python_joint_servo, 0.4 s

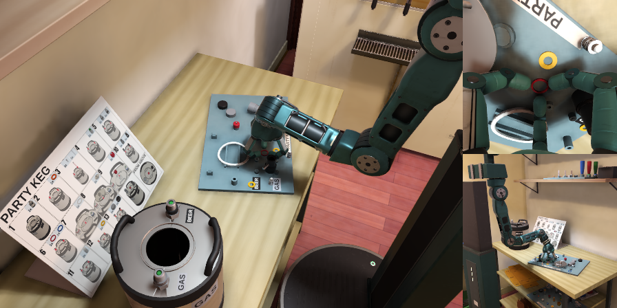R joints 19 2 96 -35 -78 -119, 388 -171 810, 0 0 -100, -19 98 0, 28, tips 0 -22 135, 19 11 135, -19 11 135. Torso joints 743. Base. Camera 321 665 1705, 14 -67 -73, -98 -20 0
arm.servo_j([0.333, 0.036, 1.680, -0.603, -1.364, -2.074])
arm.gripper.move(0.028)
arm.move_thumb(0.000, -0.022, 0.135)
arm.move_index(0.019, 0.011, 0.135)
arm.move_middle(-0.019, 0.011, 0.135)
torso.move(0.743)
base.move(0.000, 0.000, 0.000)

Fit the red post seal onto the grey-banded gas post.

arm.servo_j([0.333, 0.036, 1.679, -0.604, -1.361, -2.074])
arm.gripper.move(0.022)
arm.move_thumb(0.000, -0.018, 0.136)
arm.move_index(0.016, 0.010, 0.136)
arm.move_middle(-0.016, 0.010, 0.136)
